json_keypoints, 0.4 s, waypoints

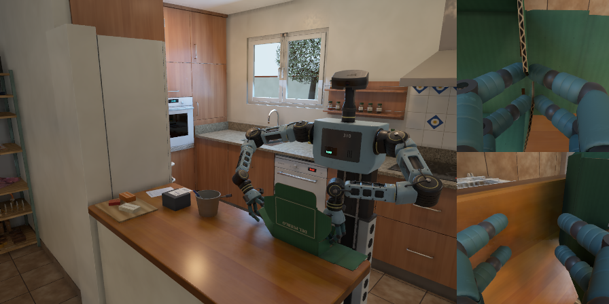R 410 -219 983, -1 71 -71, 0 71 71, 46, tips 19 -31 131, 19 31 131, -19 31 131, -19 -31 131. L 403 133 991, 0 0 -100, 0 100 0, 0, tips 19 2 126, 19 -13 128, -19 -8 128, -19 8 129. Base. Camera 1491 662 1627, -67 -70 -23, -72 69 -1
{"right": {"points": [411.0, -304.2, 1068.1, 410.5, -242.3, 960.1, 410.2, -196.0, 1006.7], "thumb": [18.9, -30.9, 130.9], "index": [18.6, 31.0, 130.9], "middle": [-18.6, 31.1, 131.2], "ring": [-18.6, -31.0, 131.0]}, "left": {"points": [403.0, 133.0, 1111.2, 403.2, 142.8, 991.2, 403.1, 122.8, 991.2], "thumb": [18.6, 2.4, 125.6], "index": [18.6, -12.7, 128.3], "middle": [-18.6, -7.8, 128.2], "ring": [-18.6, 7.7, 128.6]}, "base": [0.0, 0.0, 0.000]}

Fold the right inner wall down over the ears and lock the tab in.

{"right": {"points": [411.1, -304.2, 1068.0, 410.6, -242.5, 960.0, 410.3, -195.9, 1006.7], "thumb": [19.0, -31.0, 130.9], "index": [18.6, 31.2, 130.9], "ring": [-18.6, -31.3, 131.0]}, "left": {"points": [403.0, 132.8, 1110.2, 403.1, 142.6, 990.2, 403.1, 122.6, 990.2], "thumb": [18.6, -7.4, 119.8], "index": [18.6, -7.5, 126.2], "middle": [-18.6, -4.0, 126.8], "ring": [-18.6, 2.7, 126.5]}, "base": [-0.1, 0.1, 0.000]}
